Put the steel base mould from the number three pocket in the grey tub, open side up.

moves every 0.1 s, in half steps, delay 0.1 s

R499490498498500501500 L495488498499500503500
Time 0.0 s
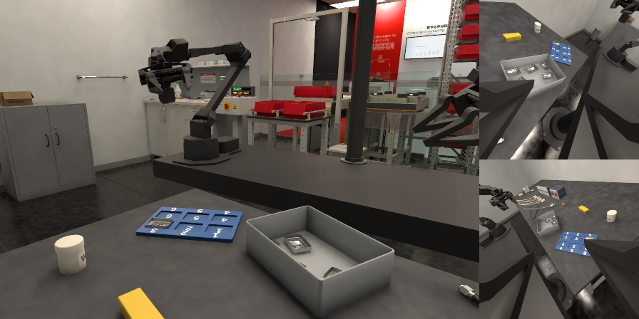C514 R454509459539548421408517465066 L568526374424557532532489594066

R499496487496498501500
R499504470497494503500
R497516448498486507500
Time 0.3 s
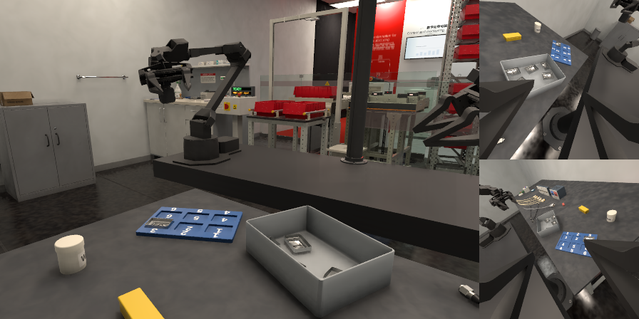C514 R453509459539548421408517465066 L568526374424557532532490594066

R494526425499476509489
R489534410499468513500
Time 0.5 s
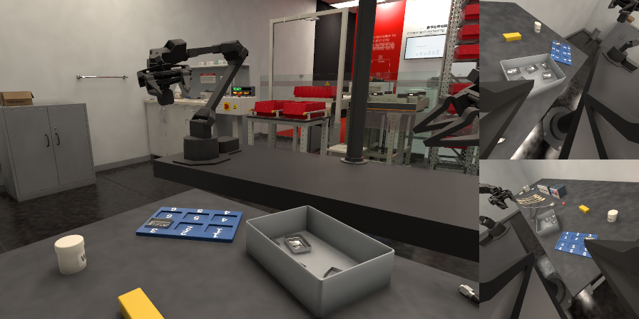C514 R453512455541550423409517462066 L568526374425557532532490594066

R484540403499462515500
R484542403499460515500
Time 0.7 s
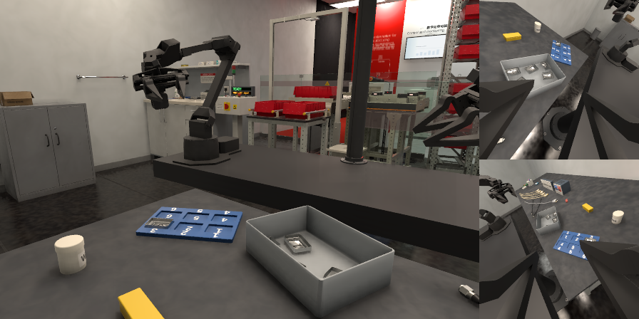C514 R452516447548552429414513451055 L568526374425557532532490594066

R486544409499460515500
R488544414499458515500
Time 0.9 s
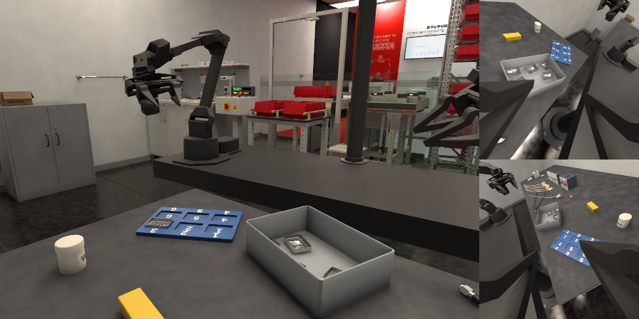C514 R451520441552554434418511444055 L568526374425557532532490594066

R490544420500458517500
R491544422500456517500
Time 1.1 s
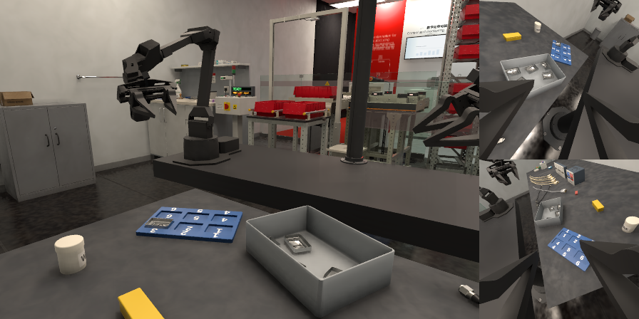C514 R451524435557557440424509436055 L568526374425557532532490594066

R491548426500456517500
R489550427500456517500
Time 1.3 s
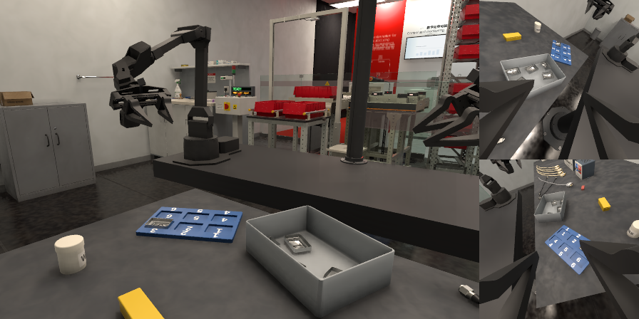C514 R450529430561560448432506427055 L568526374425557532532490594066

R488550430500456517500
R489552427500456517500
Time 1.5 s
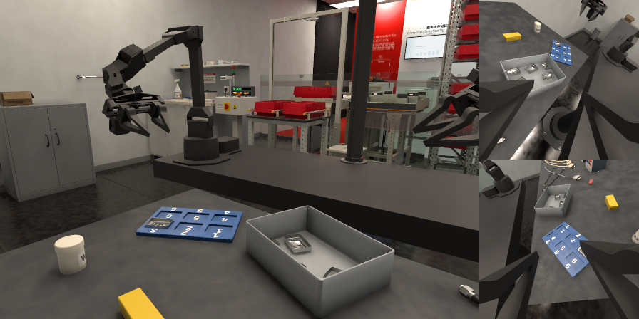C514 R449534424564563456440505420055 L568526374425557532532490594066

R493556428499456515500
R498566428499456515500
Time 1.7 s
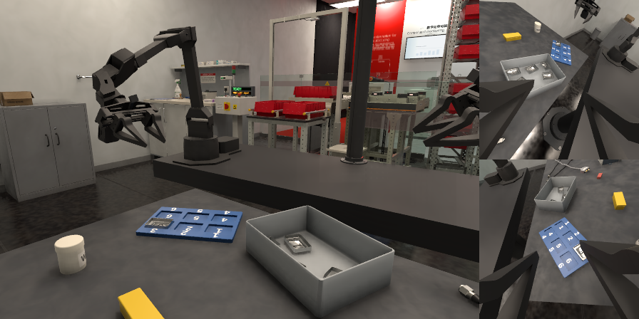C514 R448539419566566464450503413055 L568526374425557532532490594066

R503576430499456515500
R509582434499460515500
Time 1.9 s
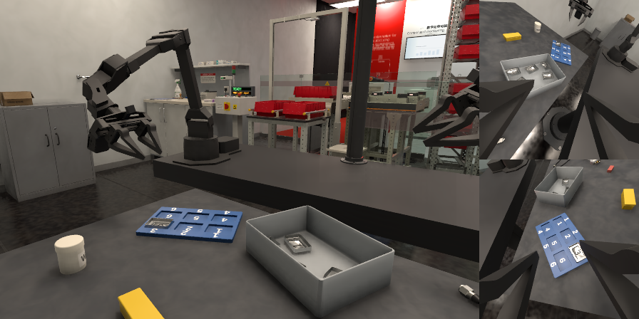C514 R448545414567569473460503408055 L568526374425557532532490594066

R514586441499462515500
R519578454498472511500
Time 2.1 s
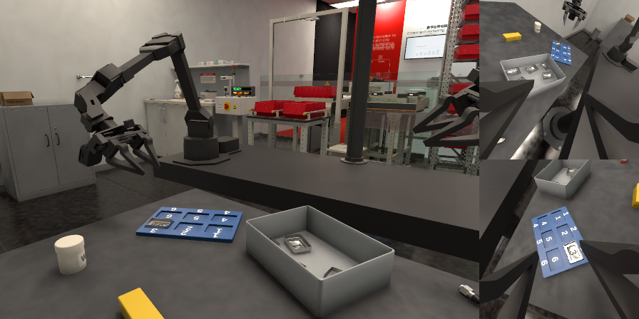C514 R448553410567571481470502405055 L568526374425557532532490594066

R518564469497482508500
R514540480
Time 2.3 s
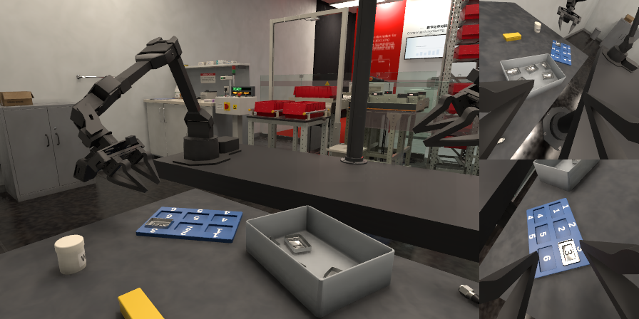C514 R450561407567573487478503403055 L568526374425557532532490594066

hold
hold
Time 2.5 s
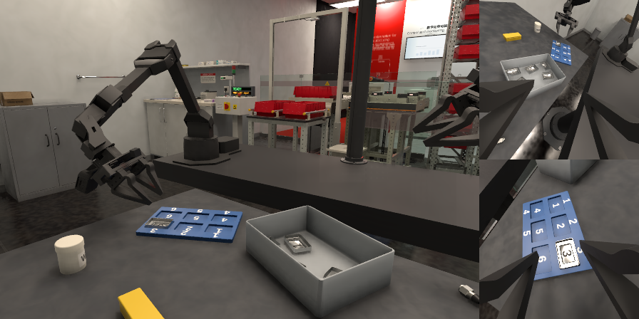C514 R451565406566574488480503402055 L568526374425557532532490594066

hold
R502490489
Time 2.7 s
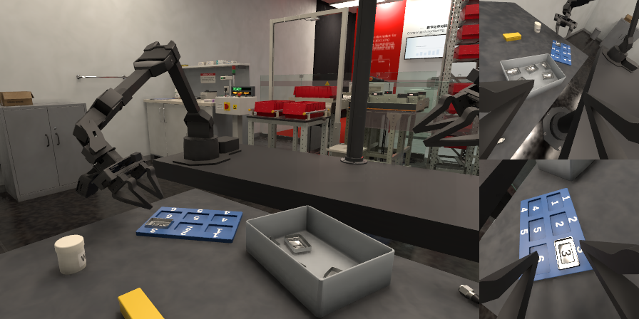C514 R451566406566574488480503402055 L568526374425557532532490594066

R504498483495498504500
R508510477496498506500
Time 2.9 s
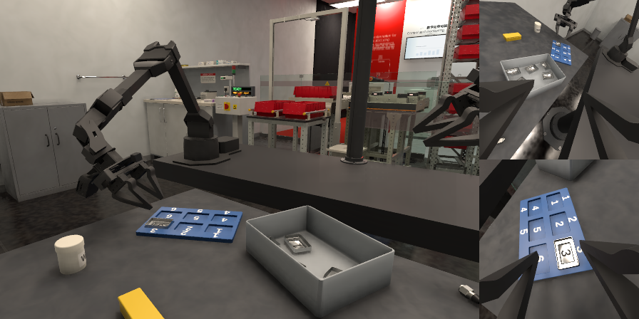C514 R451566406566574488479503402055 L568526374425557532532490594066

R510522477495498510500
R511530479496500512500
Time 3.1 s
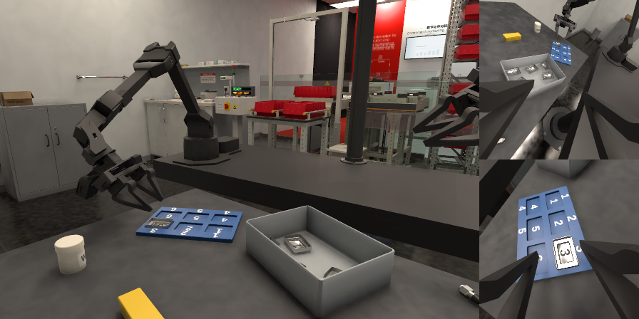C514 R451568405565575488480502402055 L568526374425557532532490594066

R506528483
R503524486
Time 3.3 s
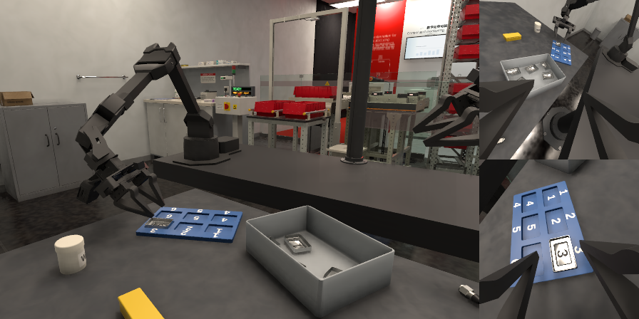C514 R452571404563577488480501402055 L568526374425557532532490594066

R500520489
R499516492
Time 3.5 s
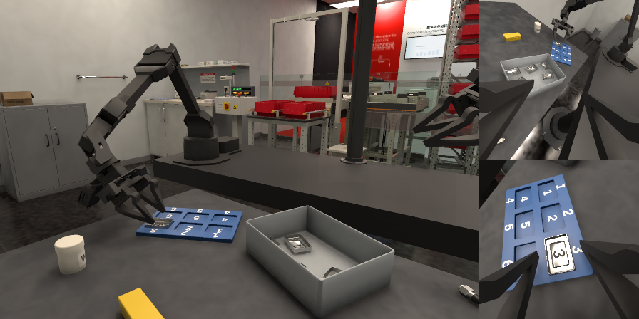C514 R452574404562578488479501402055 L568526374425557532532490594066

hold
R501498491
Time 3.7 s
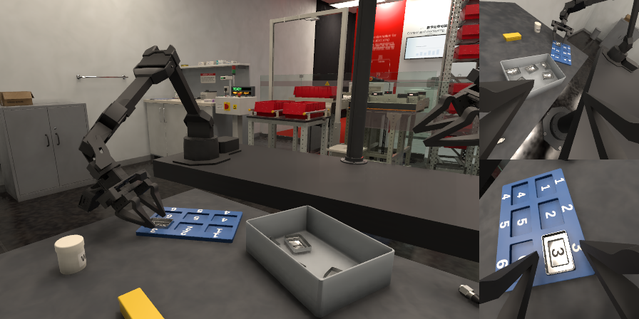C514 R452576404562578488479502402055 L568526374425557532532490594066

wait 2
R501496491496498501460
R501496491496498501460
R501496491496498501460
hold
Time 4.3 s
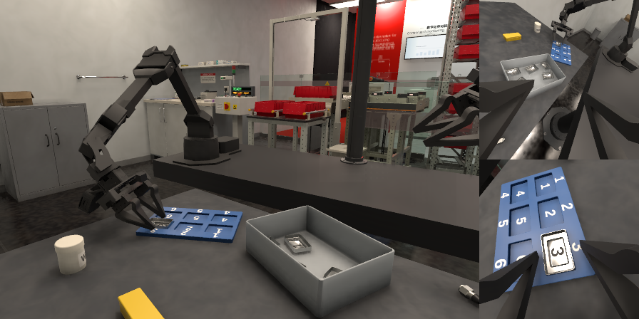C514 R452576404562578488479502402055 L568526374425557532532490594066

hold
R501496491496500501460
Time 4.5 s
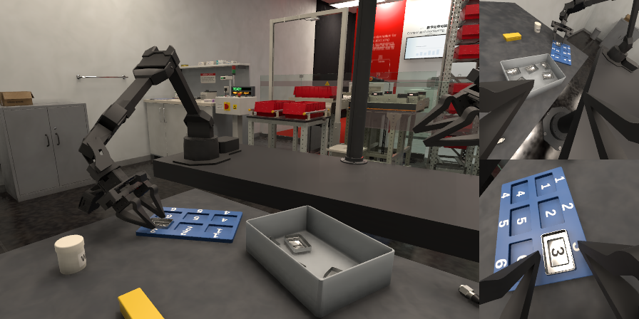C514 R452576403562578488479502402034 L568526374425557532532490594066

R502496493496500501490
R502496493496500501490
R501488491494498502490
R501472487493498503500
